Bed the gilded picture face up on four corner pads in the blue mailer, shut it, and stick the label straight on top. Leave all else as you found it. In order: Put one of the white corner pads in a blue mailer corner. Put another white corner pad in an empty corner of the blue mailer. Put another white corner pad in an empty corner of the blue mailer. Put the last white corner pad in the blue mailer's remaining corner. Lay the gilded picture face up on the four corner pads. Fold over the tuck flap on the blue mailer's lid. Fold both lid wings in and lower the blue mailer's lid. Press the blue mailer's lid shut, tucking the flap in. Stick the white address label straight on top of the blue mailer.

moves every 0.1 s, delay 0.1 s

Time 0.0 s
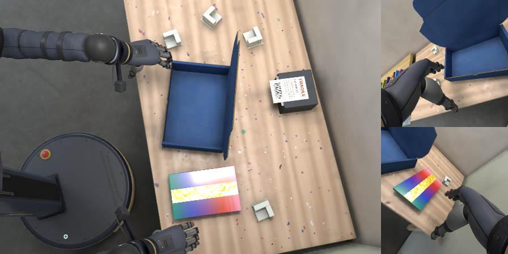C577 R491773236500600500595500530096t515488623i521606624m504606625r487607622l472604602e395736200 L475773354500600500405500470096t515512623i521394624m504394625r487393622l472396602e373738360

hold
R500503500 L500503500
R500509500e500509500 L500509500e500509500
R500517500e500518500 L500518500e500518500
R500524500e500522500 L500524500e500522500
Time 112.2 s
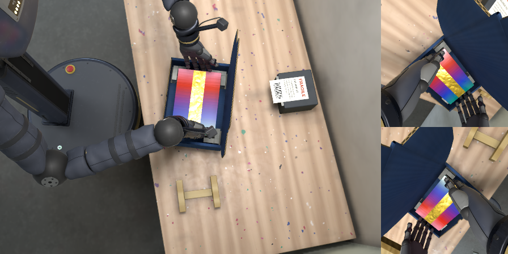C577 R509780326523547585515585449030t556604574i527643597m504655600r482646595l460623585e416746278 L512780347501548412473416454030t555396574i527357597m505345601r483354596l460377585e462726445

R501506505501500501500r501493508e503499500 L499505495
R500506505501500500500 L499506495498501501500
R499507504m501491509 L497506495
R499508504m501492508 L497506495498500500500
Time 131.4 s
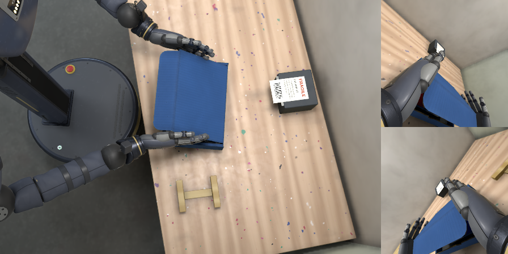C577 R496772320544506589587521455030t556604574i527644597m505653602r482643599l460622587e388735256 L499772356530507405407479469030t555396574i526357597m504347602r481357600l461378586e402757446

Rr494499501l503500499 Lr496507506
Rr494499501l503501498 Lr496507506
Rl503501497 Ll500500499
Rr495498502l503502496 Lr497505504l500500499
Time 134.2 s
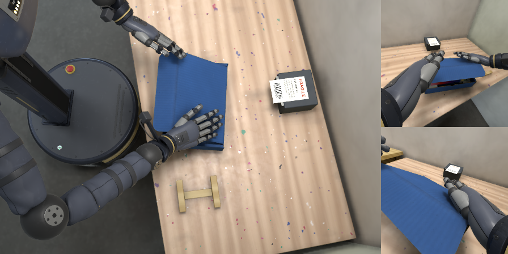C577 R502793319501588548596486525031t558603574i527644597m505653602r482645597l460623585e428707249 L472763355499573432400497498030t555396574i526357597m504347602r483355598l460376584e442733468

R509512507492490500500l500501498 L466516477500500497500e485525477
R509513508493490500500t494502501l500501499 L464520475500500497500r500501500e480527475
R508514509493490500500t495502500l500502498 L464520476500500497500r500501500e479525475
R509513509493490500500t497501500l500501498 L465520476500500497500r499497496e478522475
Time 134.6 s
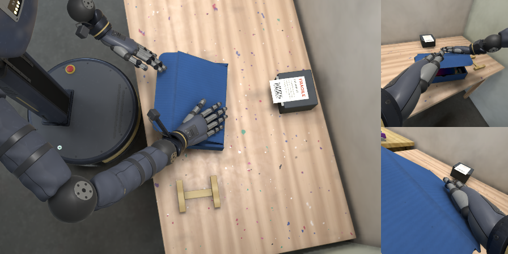C577 R506798322494592538590489541030t557603575i527644597m505653602r482645597l460622586e445699257 L457770346502574432400501498030t555396574i526357597m504347602r483359602l460376584e437742460

R505513507494492502500t501500500l500502497 L473518475499500498500e483518474
R498511504495495504500t501500500 L486514473e491513474
R493509500497498506500l500501498 L496511476499500500500e497508478
R493507499498499506500t501500500m500499501l499502498 L501507482
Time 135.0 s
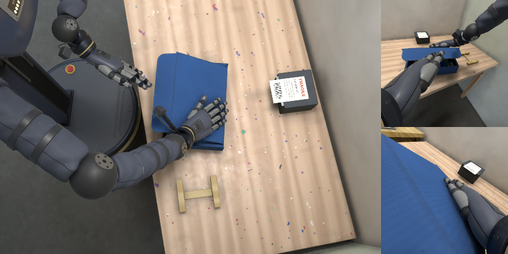C577 R507802324487595530586496551030t556604574i527644596m505654601r482645597l461623586e455695268 L448777335504573432400504498030t555396574i526357597m504347602r483358602l460376584e430750449

R493507499498499505500m500499502l499500499e507497509 L501504489
R494507499498499504500i500498502r500498502e503499505
Rt501499500i500497503m499498503r500498503
Rt500499501i500497504m499497504r500497503
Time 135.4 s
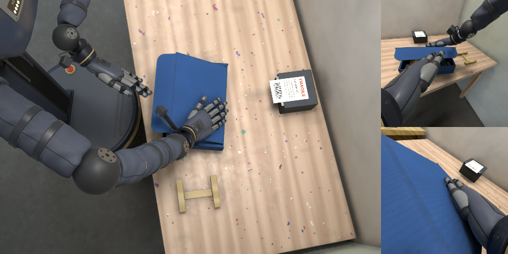C577 R507802324484595529585498552032t556604574i527645594m505656599r483647595l461623585e458693270 L448778331504573431400503498030t555396574i526357597m504347602r483358602l460376584e429751444

Rt499500501i500498503r499497504l499500499
Rm499497504
Ri499497504m499496505r499497504
Ri499496505m499495505r500496505l498500498 L501500499
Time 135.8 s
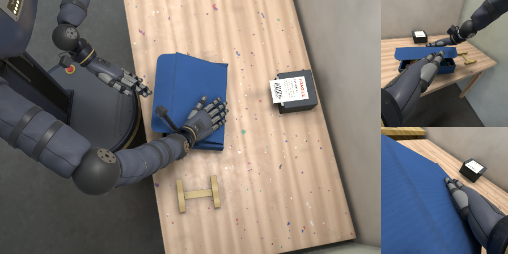C577 R507802324485595529585498552032t556604574i527645595m505656600r482646596l461623585e457693270 L448778331504573431400503498030t555396574i526357597m504347602r483358602l460376584e429751444

Rt500499501i500496504r500496504l498500498
Ri500497503r500497504l498501497
Rt500500501i500497504l498502496 L501500500
R493508500i500496505m499495505r500496504l498502495
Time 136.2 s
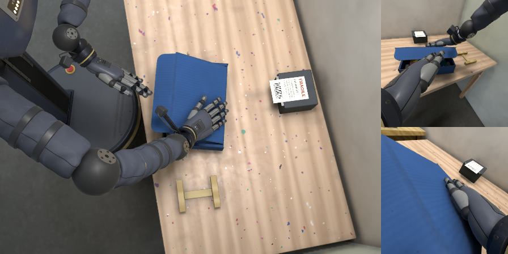C577 R507802324485595529585498552031t556604574i527644595m504655600r482646596l460623585e457693270 L448778331504573431400503498030t555396574i526357597m504347602r483358602l460376584e429751444

Rm499495506r500494506l498503494 L502500500
R493508499t500499500i500495505l499503494 L507501498502500500500
Rt499500500r500496504l500502496 L512502497503500499500
R492508498i500496504m499494506l501501499 L511504497501500499500
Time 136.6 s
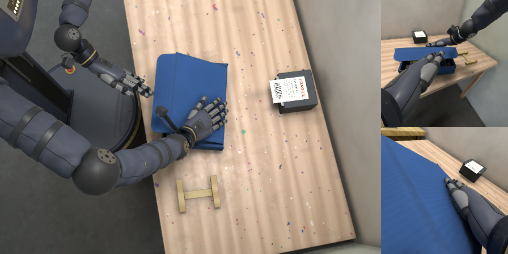C577 R507802324485594529585498552031t556604574i527644596m504655600r482645597l459625583e457694270 L450779331504574433400504498030t555396574i526357597m504347602r482358602l460376584e430751443

Ri499496505m499494507l501500500 L508508499498501501500
Ri499495505r500496505 L508508502493501505500
Rr500495505 L509506503489502507500
Rt499500501m499493508l500500499 L510508503491503506500r500496494e505495514
